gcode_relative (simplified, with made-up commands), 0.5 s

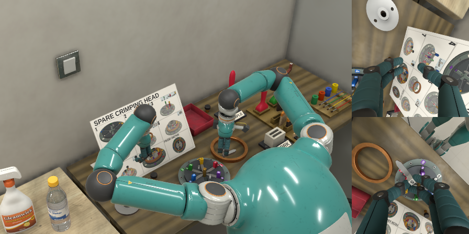R 350 -54 932, 0 -1 -100, -71 71 -1, 0, tips 0 -8 145, 12 12 147, -12 1 144. L 504 239 959, 32 0 -95, 91 29 31, 29, tips 0 24 145, 12 -23 147, -12 -23 146. Base. Camera -616 921 2172, 62 -48 -63, -60 -80 2

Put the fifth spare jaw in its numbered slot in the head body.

T1 G91 G1 X-14.9 Y48.2 Z-14.3 A2.8 B5.3 C35.2 S0.0
